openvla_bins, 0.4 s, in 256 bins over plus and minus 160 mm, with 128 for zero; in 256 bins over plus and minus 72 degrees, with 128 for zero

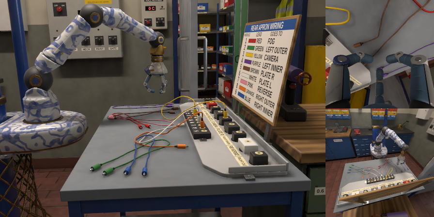R -21 -77 1489, 3 97 22, -49 -18 85, 33, tips 0 -25 132, 21 12 133, -22 13 132. Base. Camera 1203, -3 -97 -22

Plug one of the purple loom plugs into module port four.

157 113 172 128 148 133 45 128 128 128 127 127 127 129 128 128 128 128 128
